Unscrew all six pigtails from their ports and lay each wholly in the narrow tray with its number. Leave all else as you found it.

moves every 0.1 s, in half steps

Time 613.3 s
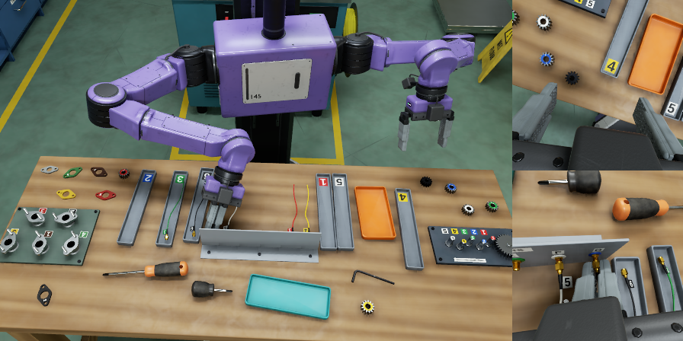C552 R467731383464569437410456503008e404680442 L601704430505593463401500488094e642689512

R493496496502500586500e611460444
R496498496502500552500
R499498496502498527512
hold
L500500500
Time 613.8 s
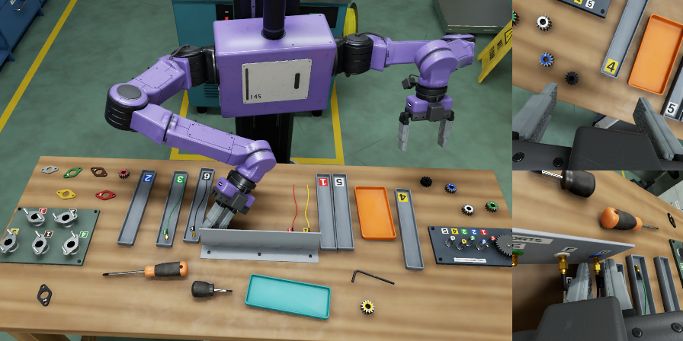C552 R467731383445556437428431502020e419675435 L601704429505593463401500488094e642689512

R500500500500500503500
hold
R500500503
R499500504 L499500499
R499500516
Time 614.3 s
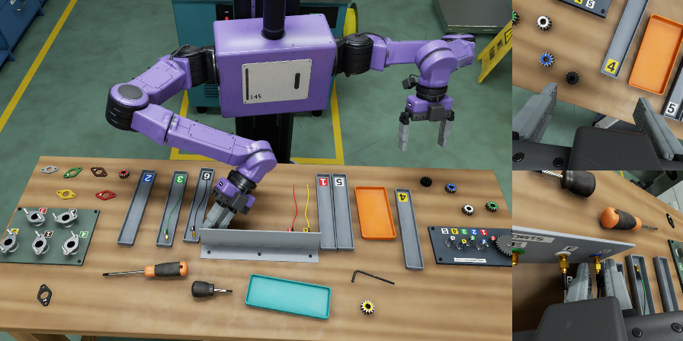C552 R467731383445555437428430502020e420674435 L601704429505593463401500488094e642689512

R499500524
R500500525
R502500521
hold
R500500506500500500480
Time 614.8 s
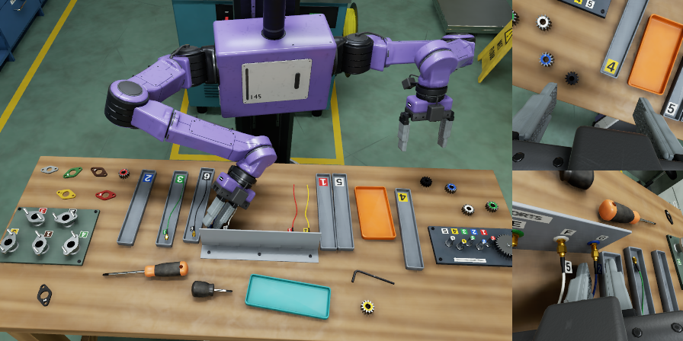C552 R467731387445555437428430502020e420672436 L601704429505593463401500488094e642689512

hold
R500500500
hold
hold
R501500504
R501500507
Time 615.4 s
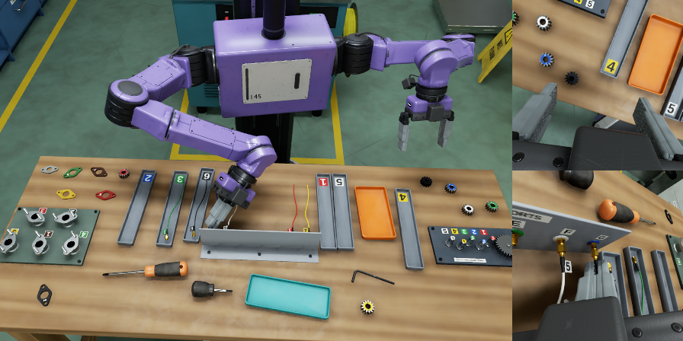C552 R467731387445555437428430503003e420672436 L601704429505593463401500488094e642689512

R500500508
hold
hold
hold
hold
